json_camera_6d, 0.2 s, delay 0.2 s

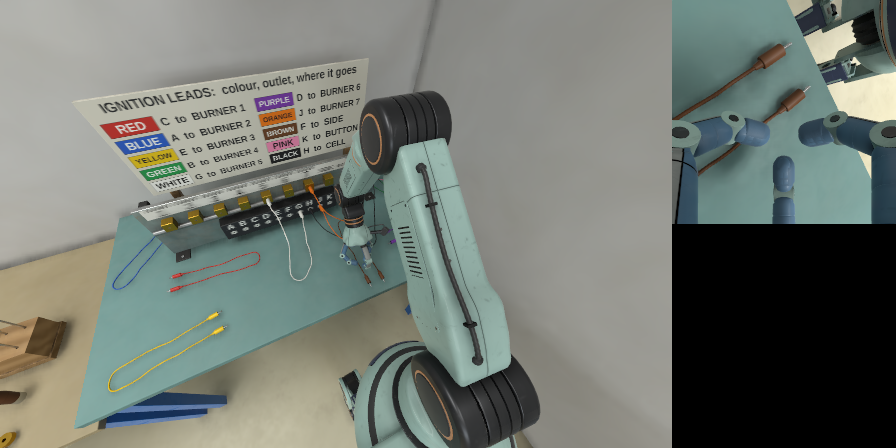R 89 137 758, 20 91 37, -63 41 -66, 26, tips 0 -21 133, 18 11 132, -18 10 132. Base. Camera 1547, 0 -62 -78
{"arm": {"position": [0.089, 0.137, 0.758], "rotation": [0.750, 0.100, -0.653, -0.630, 0.406, -0.662], "gripper": 0.026, "thumb": [0.000, -0.021, 0.133], "index": [0.018, 0.011, 0.132], "middle": [-0.018, 0.010, 0.132]}, "base": [0.000, 0.000, 0.000]}

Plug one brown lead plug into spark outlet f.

{"arm": {"position": [0.095, 0.149, 0.756], "rotation": [0.755, 0.087, -0.650, -0.620, 0.419, -0.663], "gripper": 0.026, "thumb": [0.000, -0.021, 0.133], "index": [0.018, 0.011, 0.132], "middle": [-0.019, 0.010, 0.132]}, "base": [0.000, 0.000, 0.000]}
